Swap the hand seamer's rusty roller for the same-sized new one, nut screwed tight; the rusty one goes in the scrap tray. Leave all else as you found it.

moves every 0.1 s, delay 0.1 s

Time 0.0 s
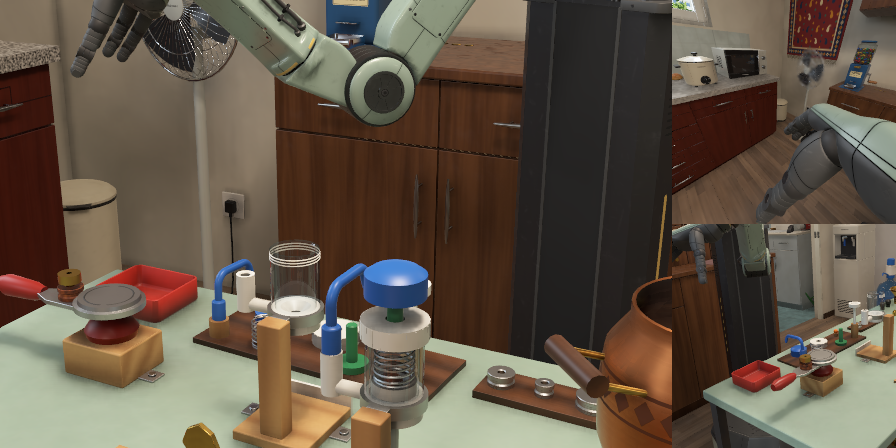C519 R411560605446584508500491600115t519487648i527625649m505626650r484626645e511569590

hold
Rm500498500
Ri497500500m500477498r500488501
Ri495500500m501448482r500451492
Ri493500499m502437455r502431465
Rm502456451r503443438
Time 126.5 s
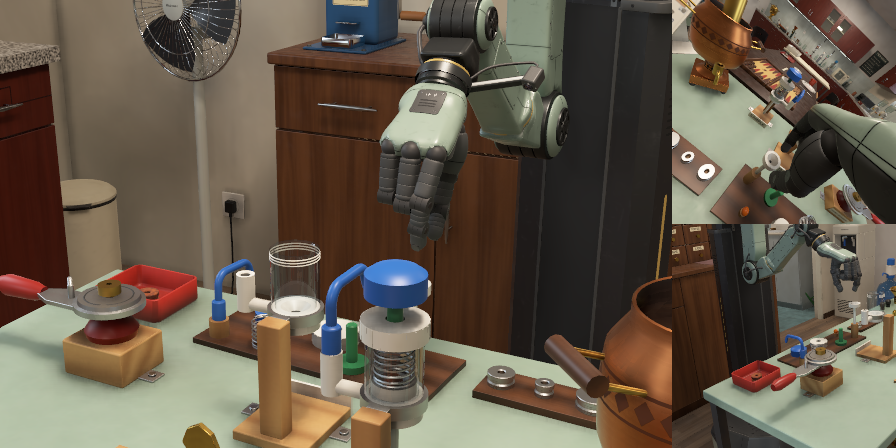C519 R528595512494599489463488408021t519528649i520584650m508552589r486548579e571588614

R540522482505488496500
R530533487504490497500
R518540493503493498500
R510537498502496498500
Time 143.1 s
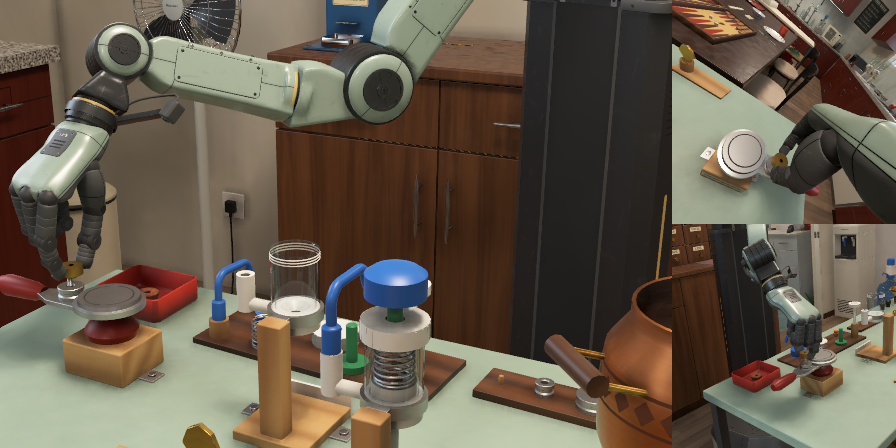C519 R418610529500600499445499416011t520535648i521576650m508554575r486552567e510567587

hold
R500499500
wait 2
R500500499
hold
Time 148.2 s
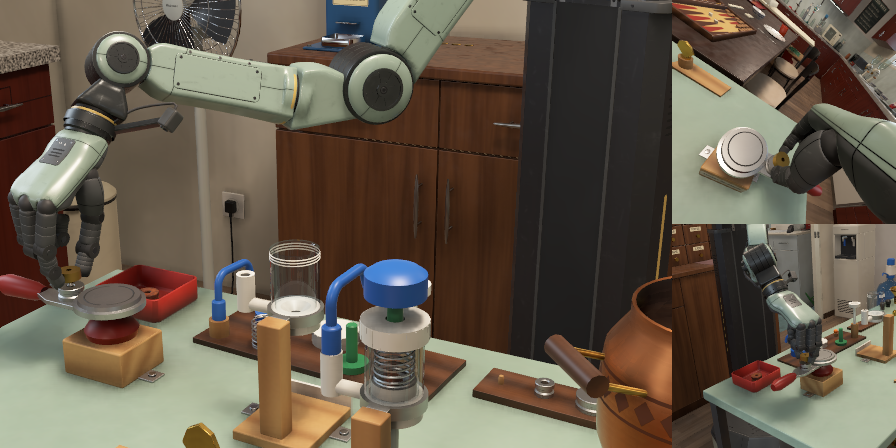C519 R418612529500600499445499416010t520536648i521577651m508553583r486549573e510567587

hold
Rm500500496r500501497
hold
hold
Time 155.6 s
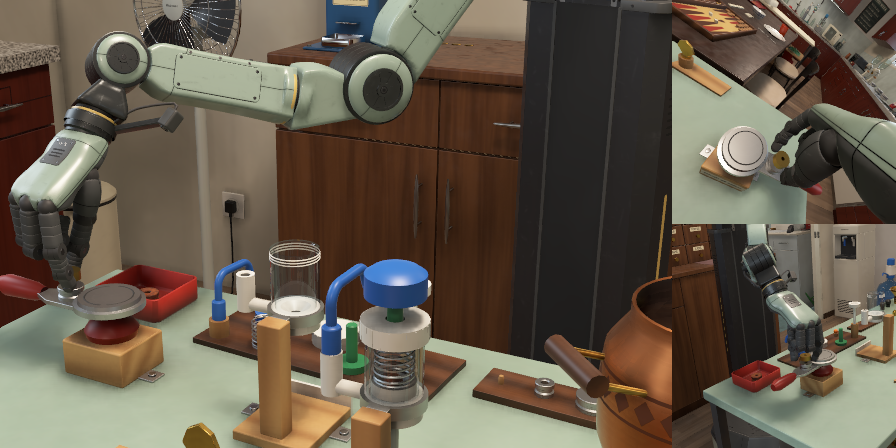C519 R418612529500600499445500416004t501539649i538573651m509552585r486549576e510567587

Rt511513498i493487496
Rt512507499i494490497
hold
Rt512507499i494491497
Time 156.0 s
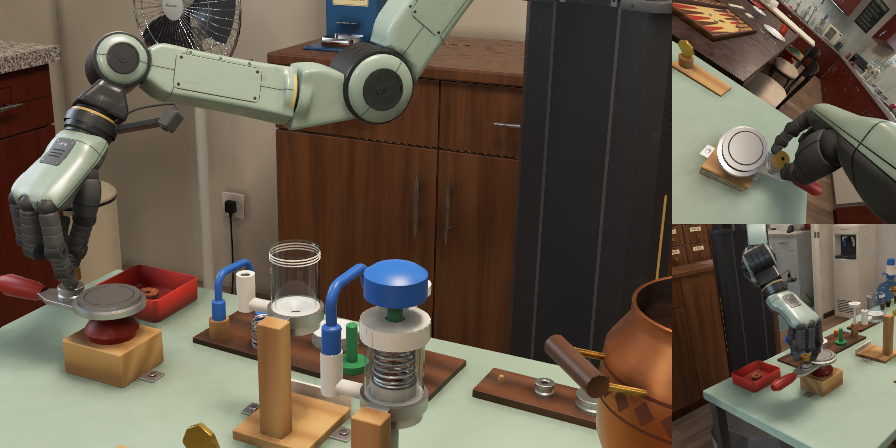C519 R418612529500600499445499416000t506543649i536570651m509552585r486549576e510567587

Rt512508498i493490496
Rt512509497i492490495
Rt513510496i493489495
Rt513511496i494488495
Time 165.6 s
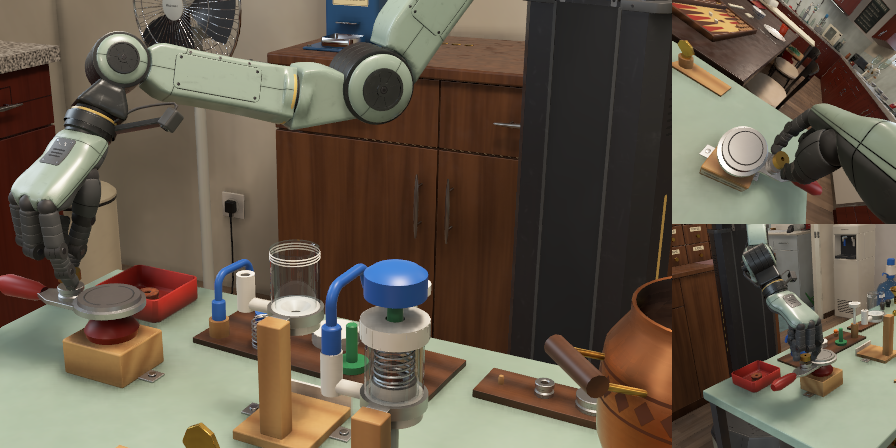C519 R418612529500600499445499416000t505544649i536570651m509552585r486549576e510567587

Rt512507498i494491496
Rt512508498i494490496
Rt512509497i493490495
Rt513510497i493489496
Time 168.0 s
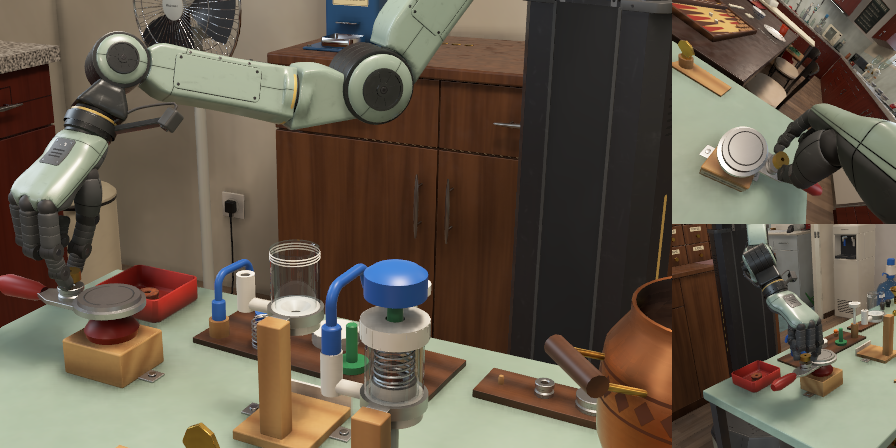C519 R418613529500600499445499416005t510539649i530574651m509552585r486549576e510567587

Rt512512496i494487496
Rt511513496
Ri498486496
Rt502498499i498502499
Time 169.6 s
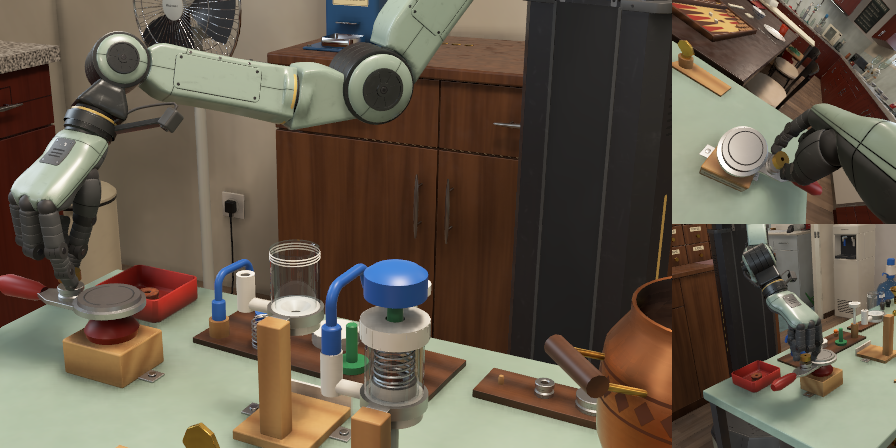C519 R418612529500600499445499416000t506543648i536570651m509552585r486549576e510567587

Rt512508498i493490496
Rt513509497i493490495
Rt513510497i493489496
Rt513511496i494488495
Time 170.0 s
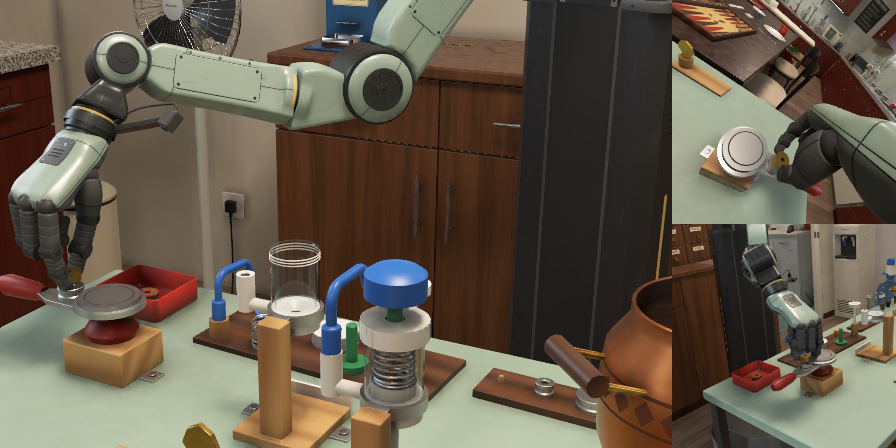C519 R418613529500600499445499416006t511539649i529575651m509552585r486549576e510567587

Rt512513496i495487496
Ri497486496
Rt503499500i497500500
Rt500495500i499503500
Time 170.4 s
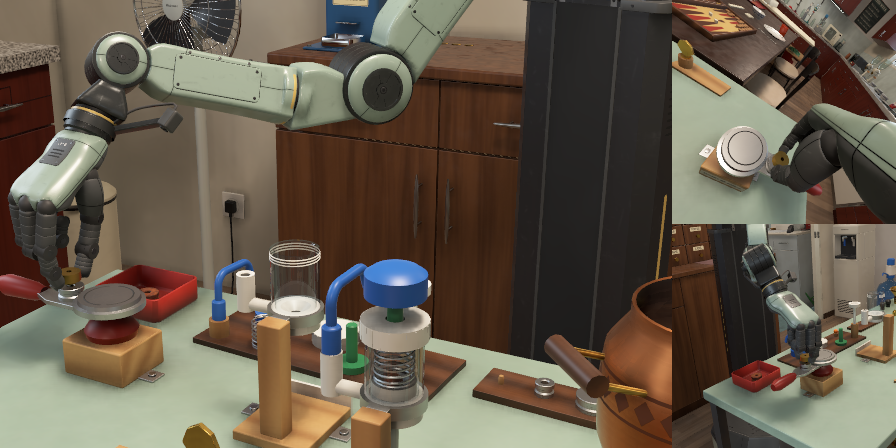C519 R418613529500600499445499416009t521536649i521578651m509552585r486549576e510567587

Ri501503499
Rt494497499i505501499
Rt487502500i511498500
Rt484506500i515494500
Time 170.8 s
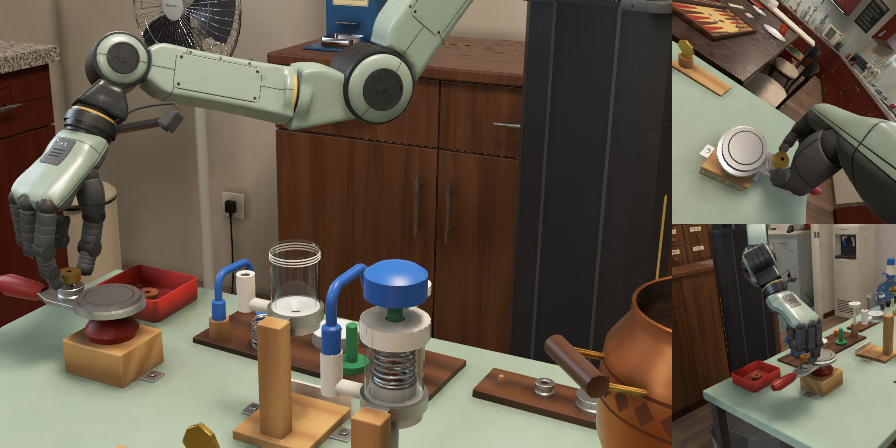C519 R418612529500600499445499416015t516532648i524580650m509552585r486549576e510567587

Rt486509500i513492500
Rt495509499i505491499
Rt504511499i497489498
Rt511513499i493487497
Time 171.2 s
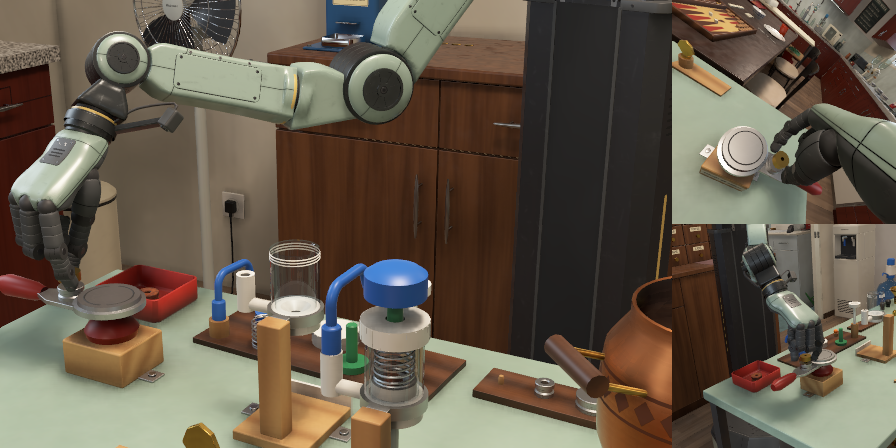C519 R418612529500600499445500416001t502541648i538571650m509552585r486549576e510567587

Rt512508500
Ri494490497
Rt512507499
Rt512508498i493490496
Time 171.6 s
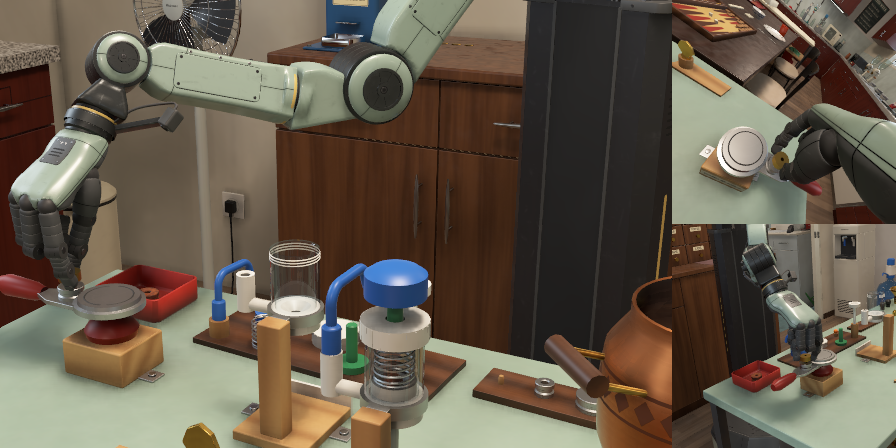C519 R418612529500600499445499416000t506542649i535571651m509552585r486549576e510567587

Rt513509497i493490495
Rt513510496i492490495
Rt513511496i493488495
Rt512512496i494487496
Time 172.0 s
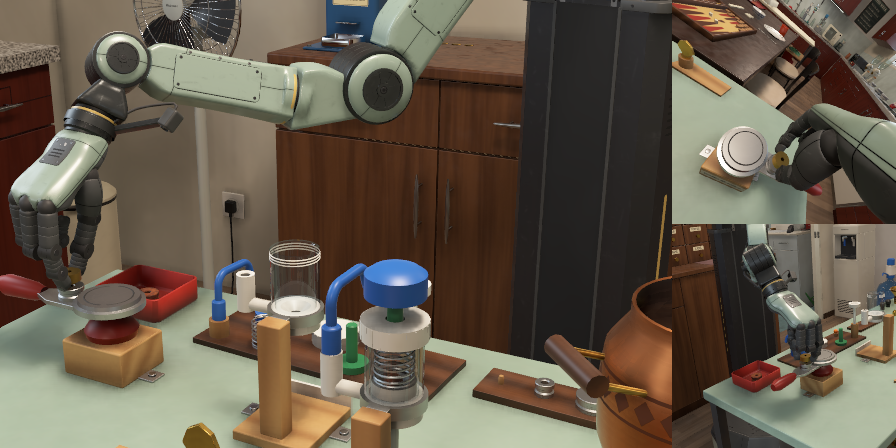C519 R418613529500600499445499416008t515537649i526576651m509552585r486549576e510567587

Ri496486496
Rt504514496
Rt501507498i500491498
Rt500498499i501500499
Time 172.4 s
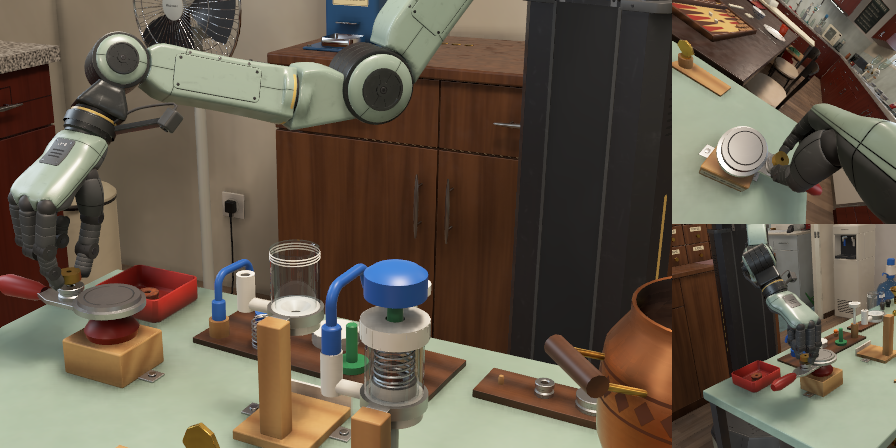C519 R418613529500600499445499416009t520537649i520577651m509552585r486549576e510567587

Rt500494500i501504500
Ri500503500
hold
hold
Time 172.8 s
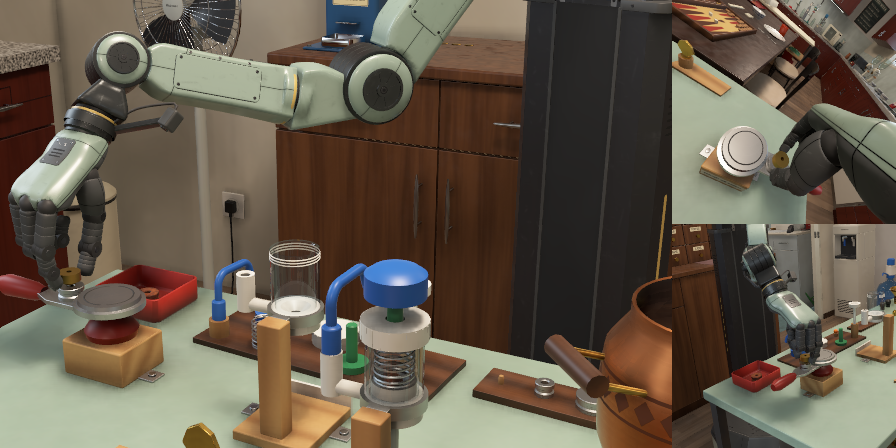C519 R418612529500600499445499416016t520531649i521581651m509552585r486549576e510567587

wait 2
Rm499500503r500499502
Ri499501499r500499504
Rt500502500i500496499m500500503
Rt499505500i500493500m500500502
Ri500495500
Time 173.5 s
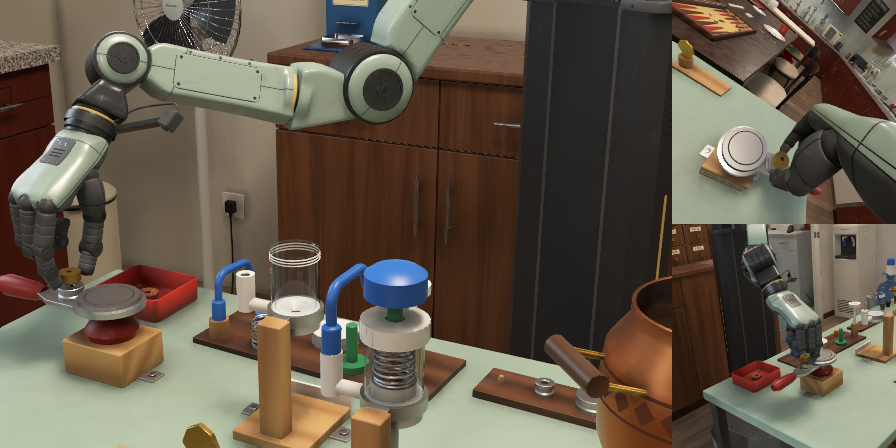C519 R418612529500600499445500416016t520531649i520580650m508552588r486548580e510567587

Rt500505500i500501500
Rt501500500i500498499
Rt501504499i501490498m500500499r500500499
Rt501508498i502485497m500500496r500500496
Rt501512497i503483496
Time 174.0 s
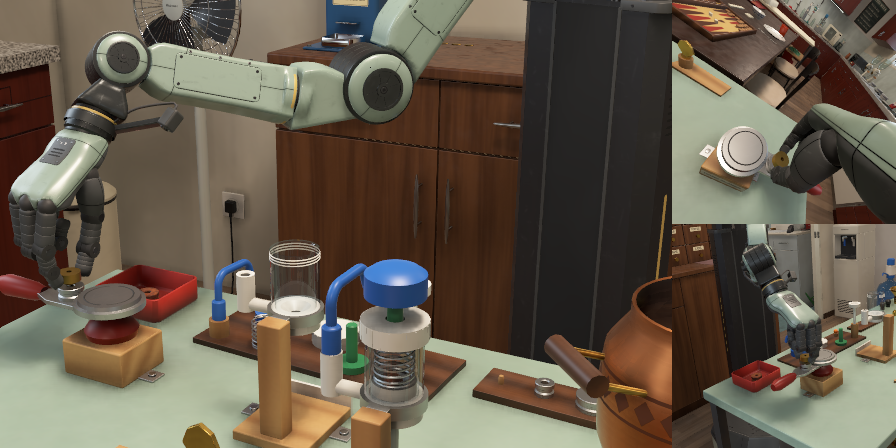C519 R418612529500600499445499416011t520535649i520578651m508552589r486548580e510567587

Rm500500496r500500496
Rm500500496r500500497
Rm500500496r500500497
Rm500500496r500501497
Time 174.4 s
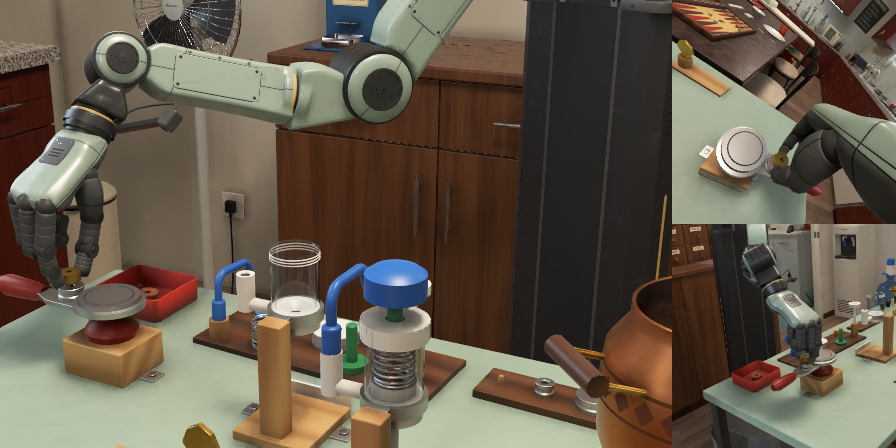C519 R418612529500600499445499416009t520536649i521577651m508552584r486549575e510567587

Rm500500496r500501497
hold
Rm500500497r500501497
hold
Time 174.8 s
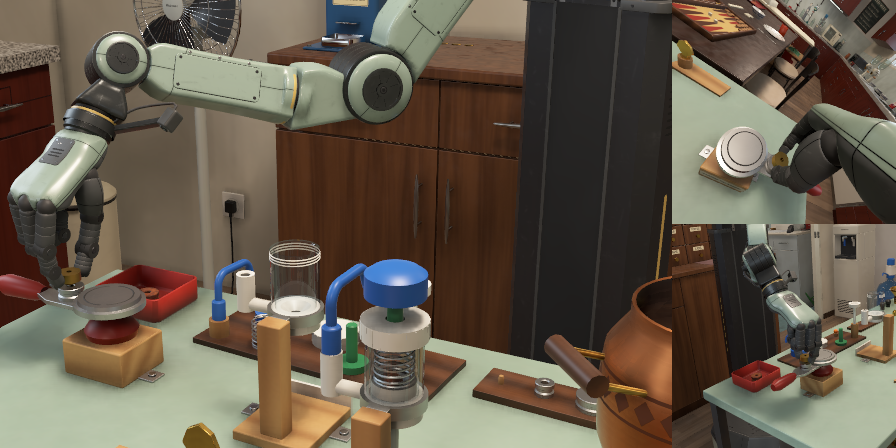C519 R418612529500600499445499416010t520536649i521577651m508553579r486550571e510567587

Rm500501498r500501497
hold
hold
hold
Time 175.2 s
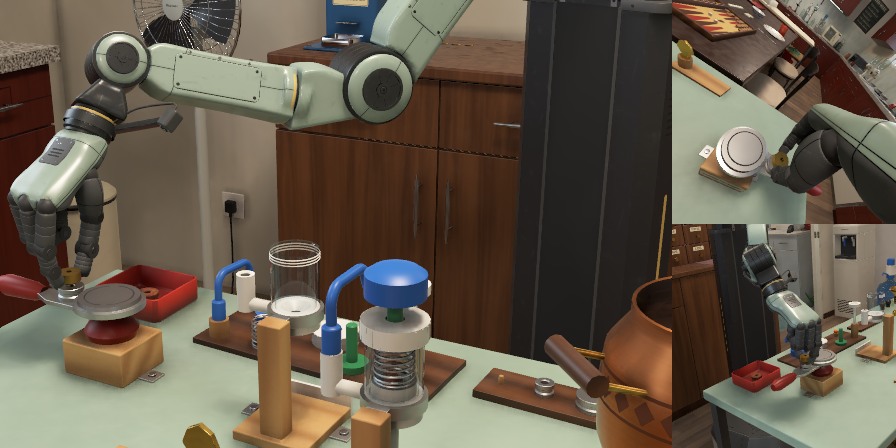C519 R418612529500600499445499416010t520536649i521577651m508554577r486551567e510567587

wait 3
Rt501510497i501490497m500500501r500500501
Rt500498500i500502500m500500502r500499502
Rt499495500i501505500m500500503r500499503
Rt494496500i506503500m500500503r500499503
Rt488501500i512498500m500500503
Rt484507500i515493500m500500503r500500502
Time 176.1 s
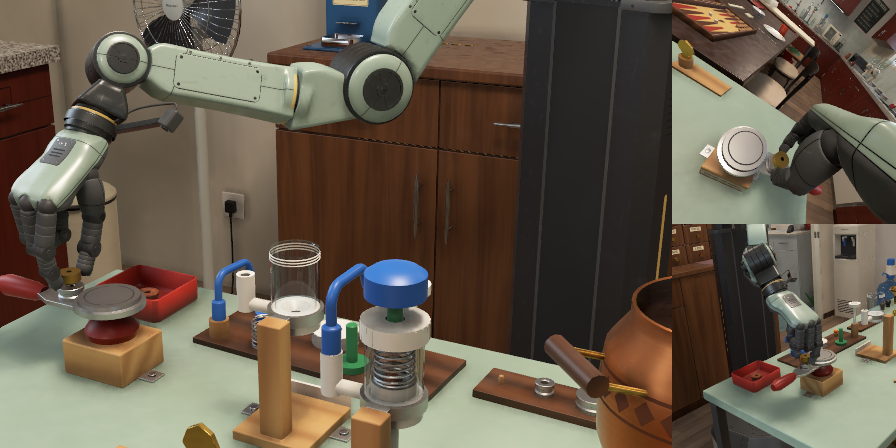C519 R418613529500600499445499416016t518532648i523581651m508553580r486550570e510567587

Rt487509500i512491500r500500502
Rt496510500i504491499m500500502
Rt505511500i496489498r500500501
Rt511513499i493487497r500500501
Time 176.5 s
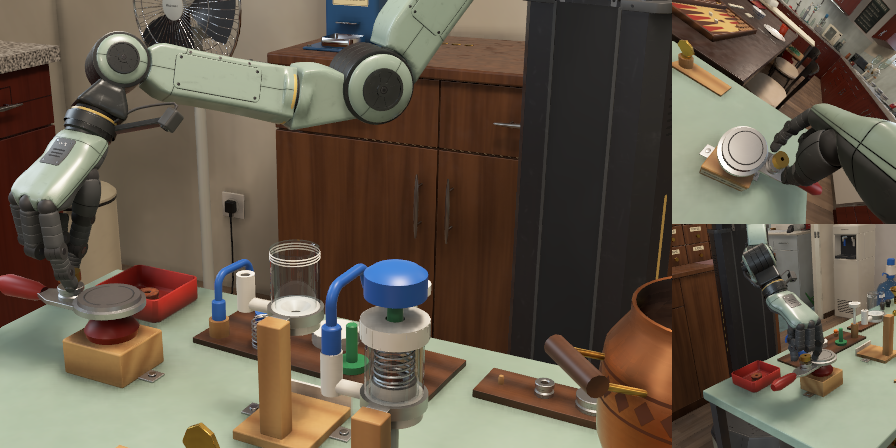C519 R418612529500600499445500416003t501541649i539572651m508553583r486550573e510567587

Rt512508499i493490497m500500501
Rt512507499r500500501
Rt513507499i494491496
Rt513508498i494490496
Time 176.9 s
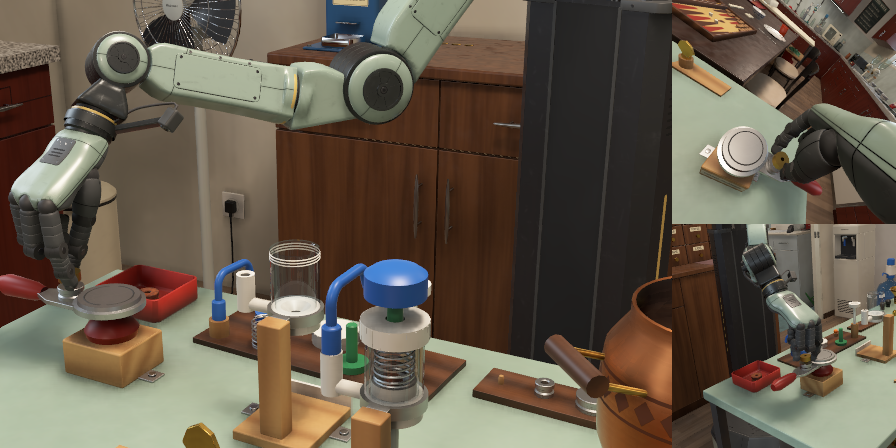C519 R418612529500600499445499416001t506542649i535571651m508553584r486550574e510567587

Rt513509497i493490496
Rt513510496i492489495
Rt513512496i493488495m500500501
Rt511513496i494487496
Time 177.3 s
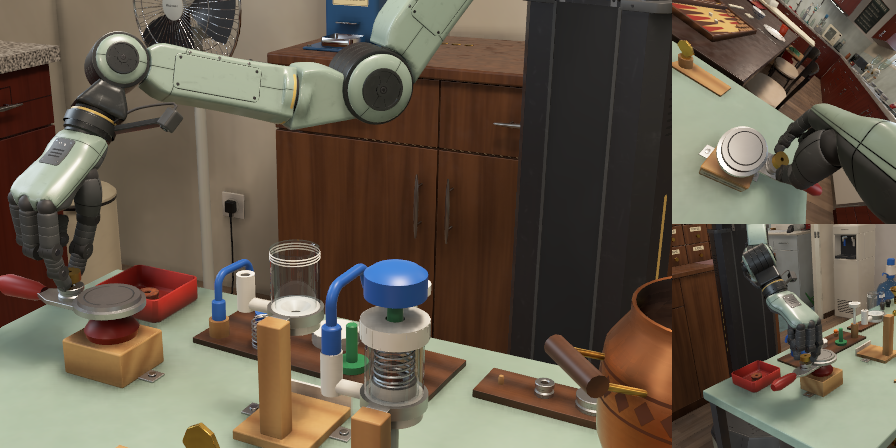C519 R418613529500600499445499416007t513538649i529575651m508553584r486550574e510567587

Rt510514496r500500501
Rt503499500i497500500
Rt502496500i499502500
Rt500495499i499503499
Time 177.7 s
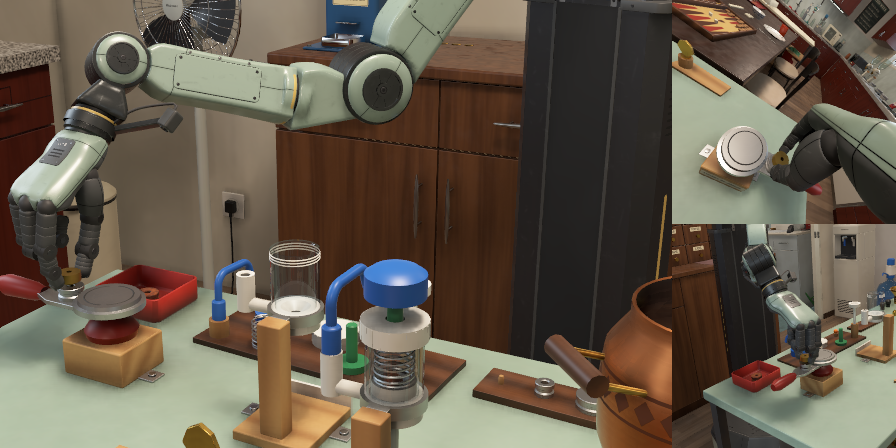C519 R418613529500600499445499416010t521536649i521578651m508553585r486550575e510567587

Rt497496499i503502499
Rt489500500i509500500
Rt483505500i515495500
Rt483509500i515491500
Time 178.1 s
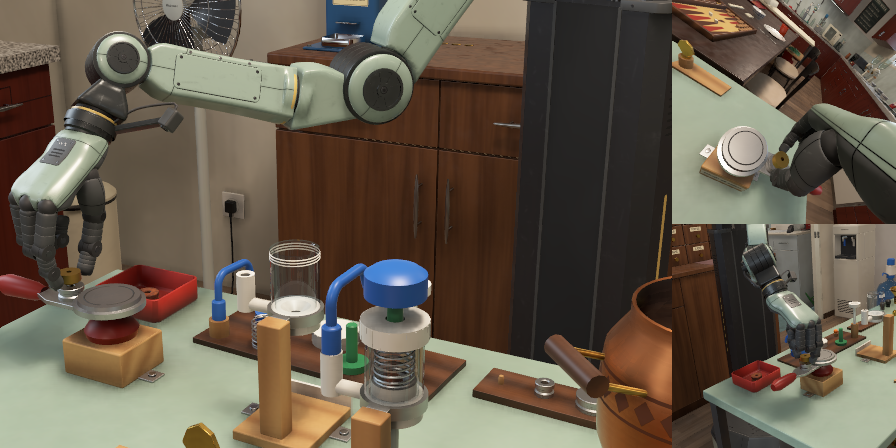C519 R418613529500600499445499416016t517532649i524581651m508553585r486550575e510567587

Rt492510500i509491500
Rt502511500i500490499
Rt510513499i494487497
Rt511512498i493487496
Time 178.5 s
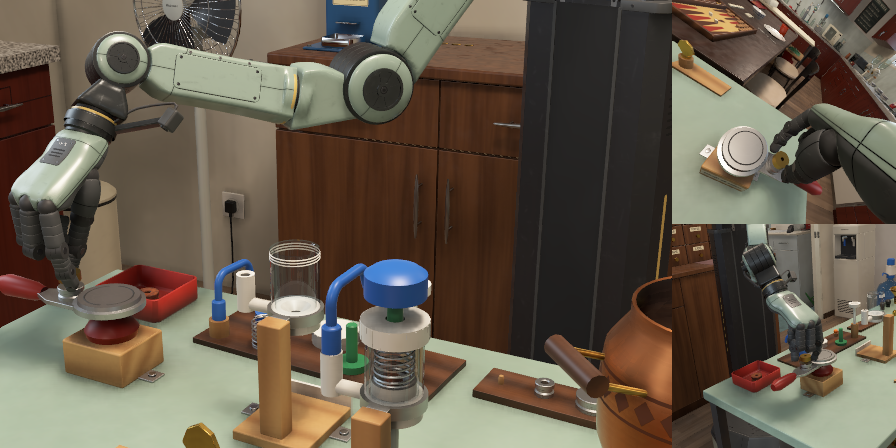C519 R418612529500600499445500416000t503544649i538569651m508553585r486550575e510567587

Rt512507500i494491497
Rt512506499i494491496
Rt513507498i493491496
Rt513508497i492490495
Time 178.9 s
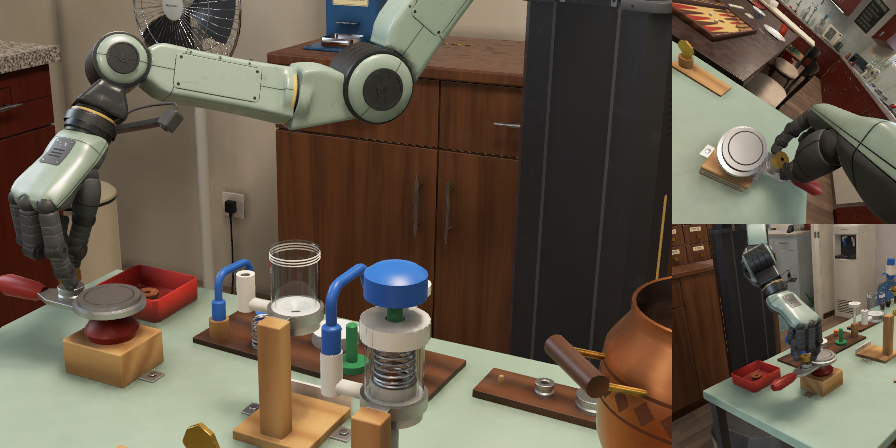C519 R418612529500600499445499416000t506542649i535571651m508553585r486550575e510567587

Rt513509497i492490496
Rt513511497i492489496
Rt513512496i494487496
Ri496486496
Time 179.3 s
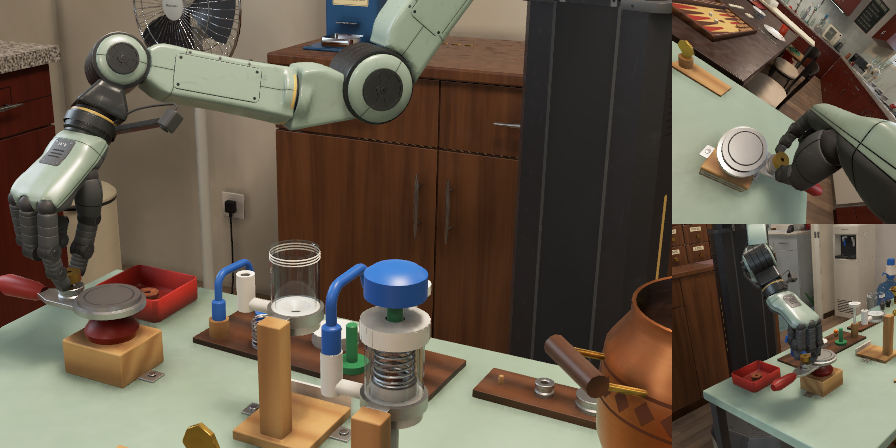C519 R418613529500600499445499416008t513537649i527576651m508553585r486550575e510567587

Rt509514495
Rt502498499i498501499
Rt501495500i499504500
Rt499496500i501504500
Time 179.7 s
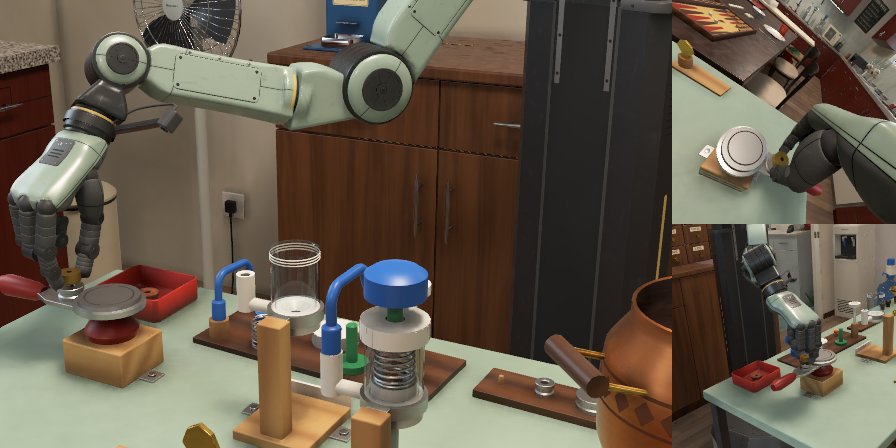C519 R418613529500600499445499416011t521536649i521578651m508553585r486550575e510567587

Rt493498500i507501500
Rt485503500i513497500
Rt482508500i516492500
Rt487510500i511491500
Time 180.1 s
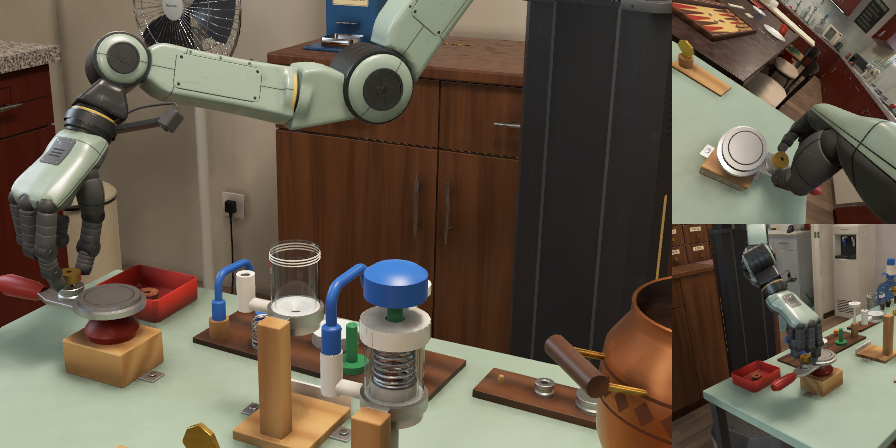C519 R418612529500600499445499416015t513533649i528580651m508553585r486550575e510567587

Rt498510500i503490499
Rt507512499i495488497
Rt511513498i492487496
Rt512507500i494490497
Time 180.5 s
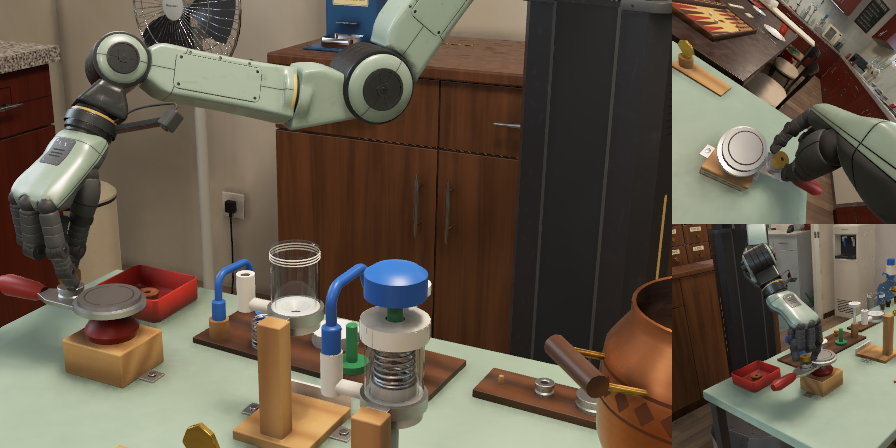C519 R418612529500600499445500416000t504544649i537570651m508553585r486550575e510567587

Rt512506500i495491497
Rt512507499i494491496
Rt512508498i493490496
Rt513509497i492490496
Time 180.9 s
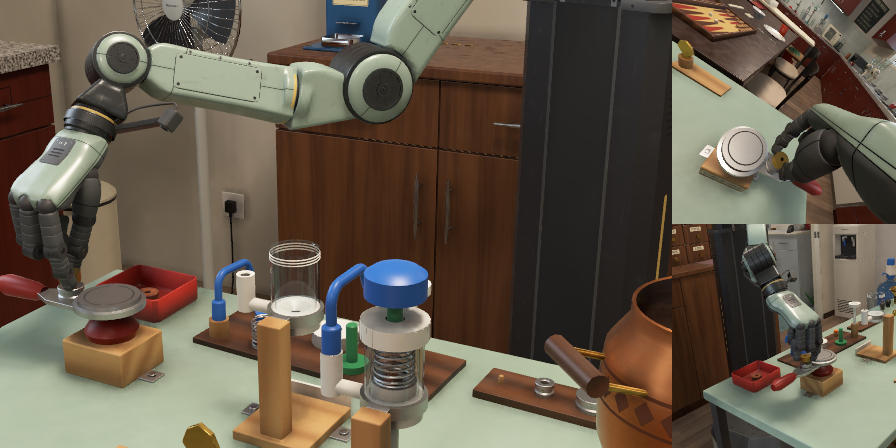C519 R418612529500600499445499416002t507542649i534572651m508553585r486550575e510567587

Rt514510496i493489495
Rt514511495i494488495
Rt512513496i495486496
Rt510514496
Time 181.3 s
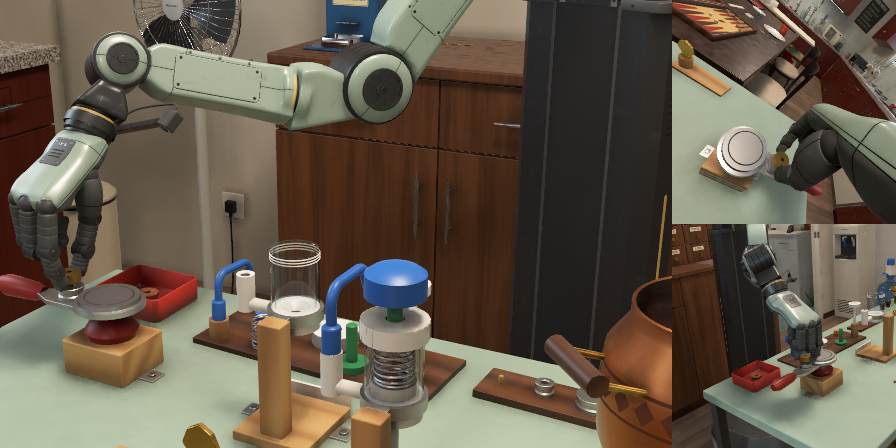C519 R418613529500600499445499416009t515537649i526577651m508553585r486550575e510567587

Rt503499500i497500500
Rt501496499i499503499
Rt500495499i500503499
Rt495497500i504502500
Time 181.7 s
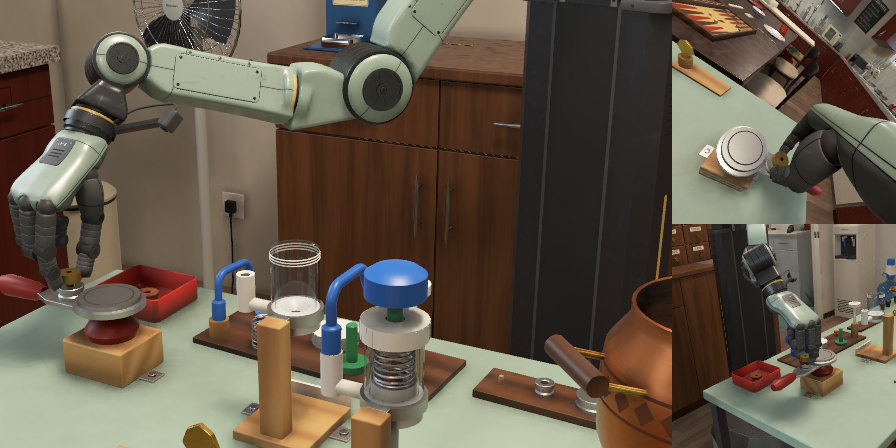C519 R418613529500600499445499416013t521534649i520579651m508553585r486550575e510567587

Rt488501500i511499500
Rt483506500i516494500
Rt484509500i514491500
Rt493510500i506491499
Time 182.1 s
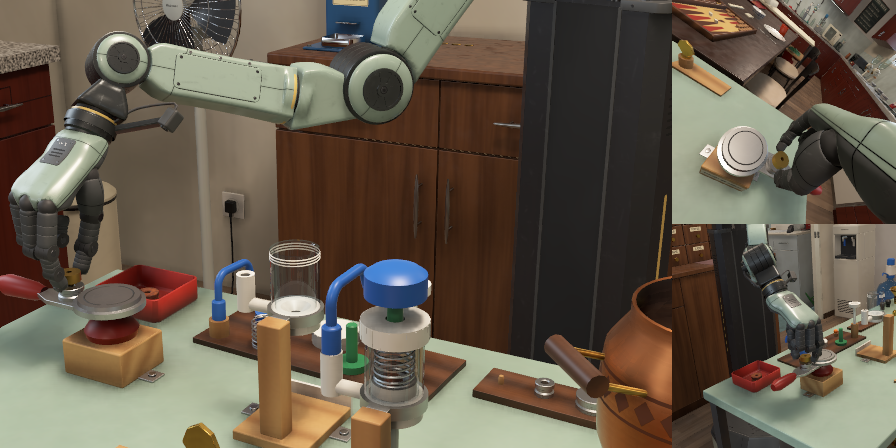C519 R418612529500600499445499416013t509534649i532579651m508553585r486550575e510567587

Rt504512500i498489498
Rt510513499i493487497
Rt512508500
Rt512507499i494490497
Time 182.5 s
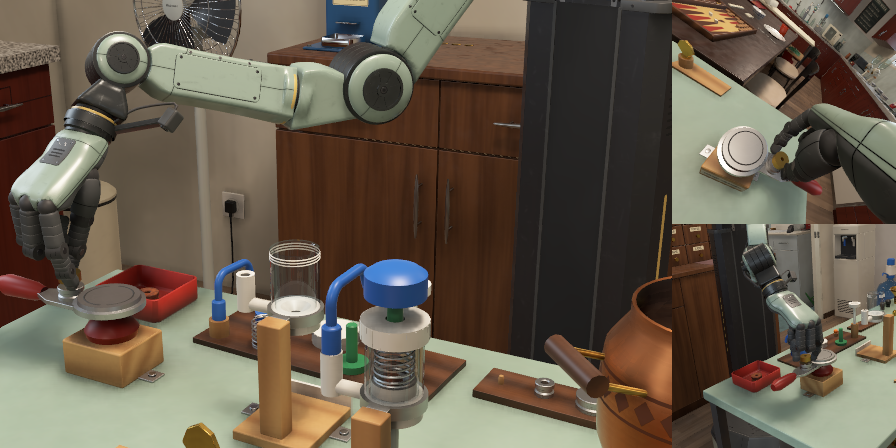C519 R418612529500600499445500416000t504544649i537570651m508553585r486550575e510567587

Rt512507499
Rt512508498i493490496
Rt513509497i492490495
Rt514510496i492490495
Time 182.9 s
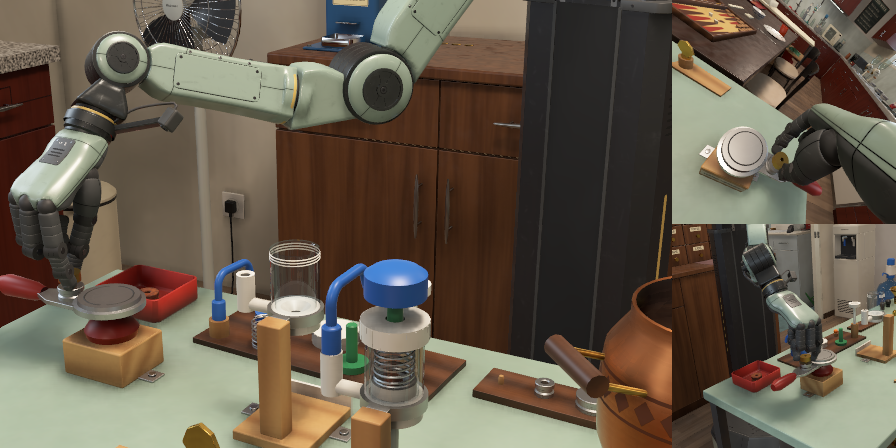C519 R418612529500600499445499416003t507541649i534572651m508553585r486550575e510567587

Rt514512496i493488495
Rt512513496i494487496
Rt510514496i496486496
Rt503499500i496500500
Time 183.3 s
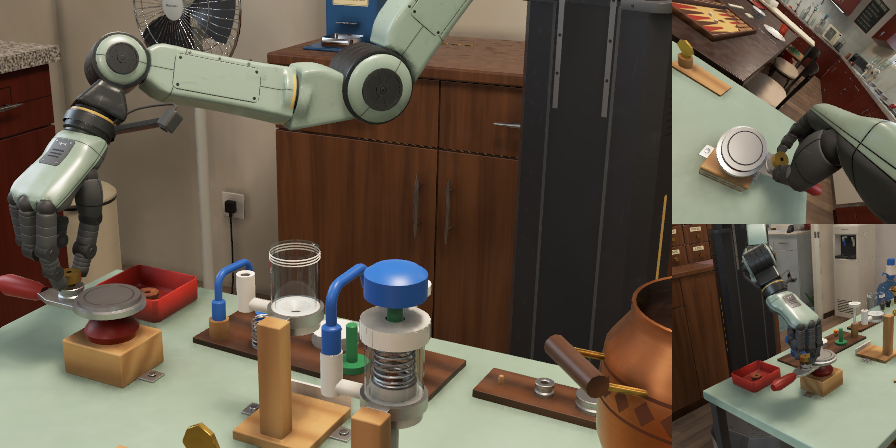C519 R418613529500600499445499416009t518537649i524577651m508553585r486550575e510567587

Rt501497500i499502500
Rt500495499i499504499
Rt498496499i502502499
Rt491499500i508500500
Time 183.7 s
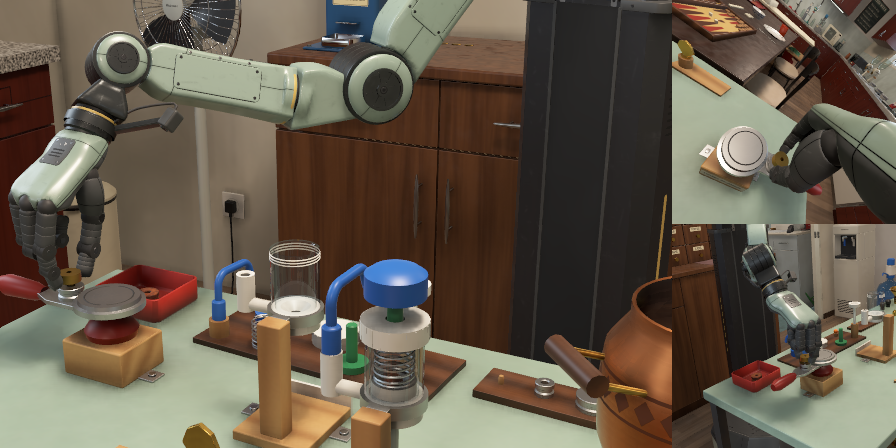C519 R418612529500600499445499416014t521534649i520580651m508553585r486550575e510567587

Rt484504500i514496500
Rt483509500i516492500
Rt489510500i510491500
Rt499510500i501490499
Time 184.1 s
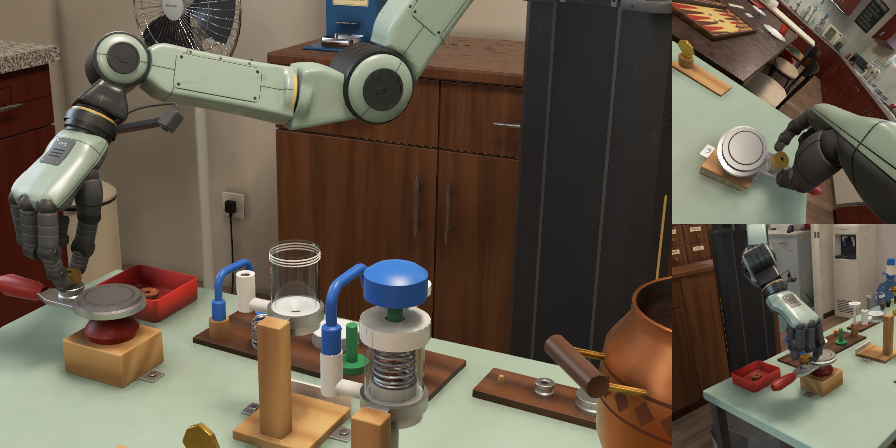C519 R418613529500600499445500416010t505536649i535577651m508553585r486550575e510567587

Rt508512499i494487497
Rt512513498i493487496
Rt512507499i494490497
Rt512506499i494491497
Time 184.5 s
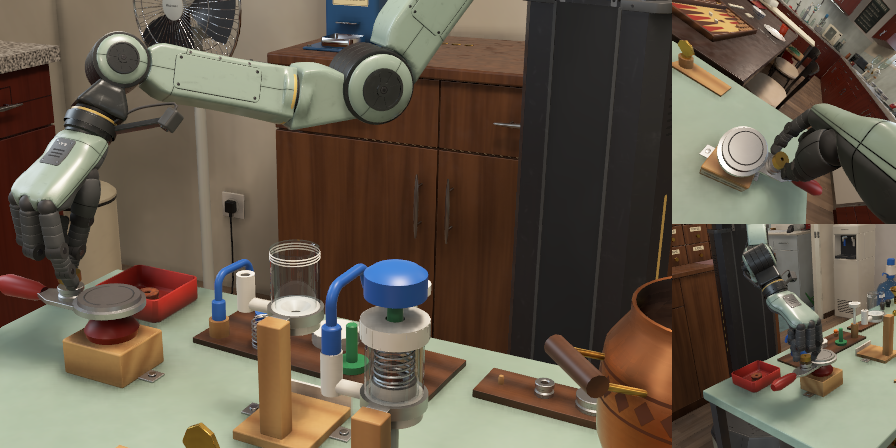C519 R418613529500600499445500416000t504545649i536569651m508553585r486550575e510567587

Rt513506499i494491497
Rt513508498i493490496
Rt513509497i492490495
Rt513510496i492489495
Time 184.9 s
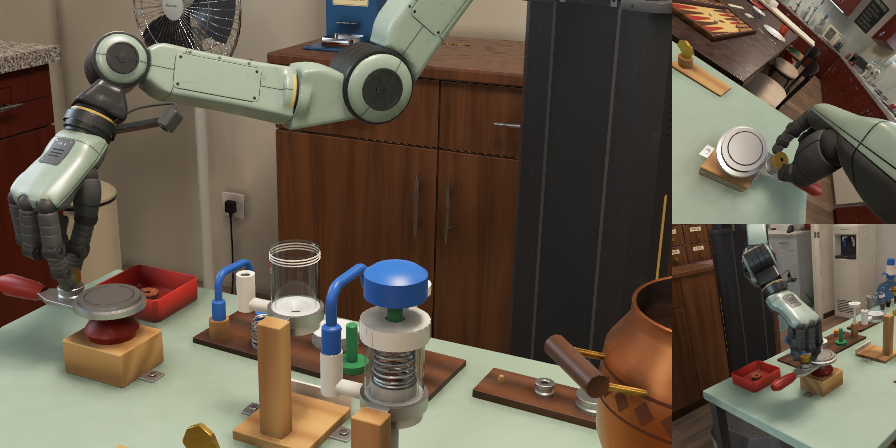C519 R418612529500600499445499416004t509540649i533573651m508553585r486550575e510567587

Rt513512496i494487495
Rt512513496i496486496
hold
Rt503498500i498501500
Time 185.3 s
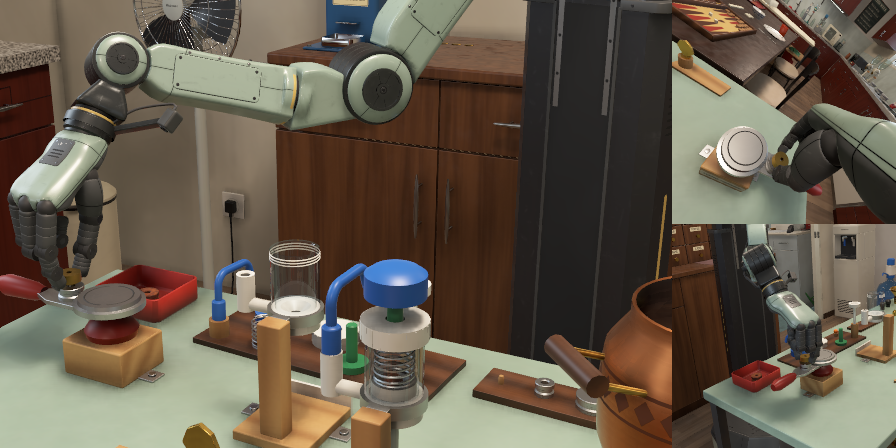C519 R418613529500600499445499416010t519537649i522577651m508553585r486550575e510567587

Rt501495500i499503500
Rt500495500i500503500
Rt494497500i505502500
Rt487502500i512498500
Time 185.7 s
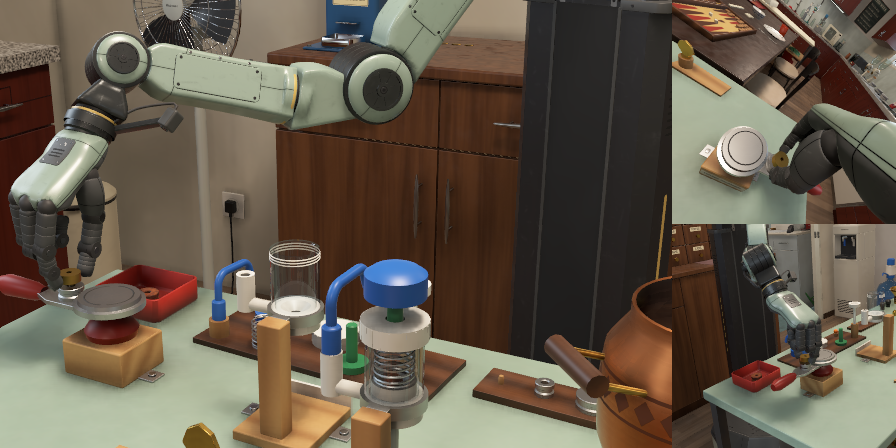C519 R418612529500600499445499416015t521533649i521580651m508553585r486550575e510567587

Rt483507499i516493499
Rt485509499i513491499
Rt495510500i505491499
Rt505512500i497489498
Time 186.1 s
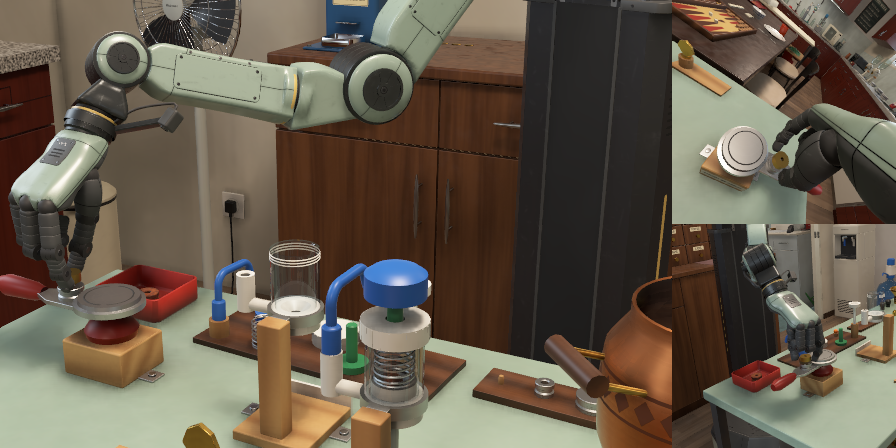C519 R418613529500600499445500416007t503537648i538575651m508553585r486550575e510567587

Rt511514499i492487497
Rt512508500
Rt512507499i494491497
Ri494491496
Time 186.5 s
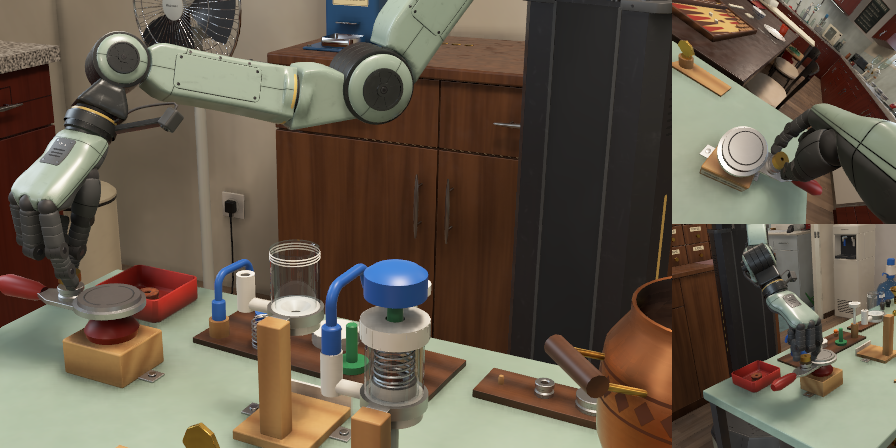C519 R418612529500600499445499416000t505544649i536570651m508553585r486550575e510567587

Rt512508498i493491496
Rt513509497i493490496
Rt514510496i493489496
Rt513511496i493488496
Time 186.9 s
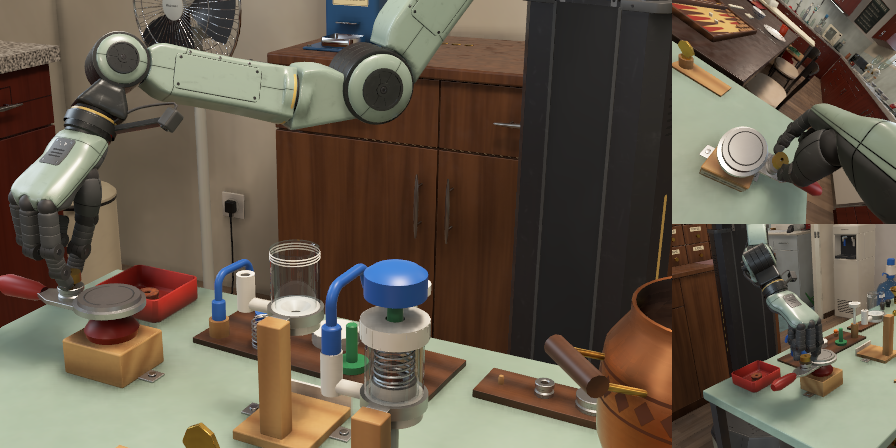C519 R418612529500600499445499416005t510539649i531574651m508553585r486550575e510567587

Rt512513496i494487496
Rt510514496
Rt504500499i498500499
Rt502497499i499503499
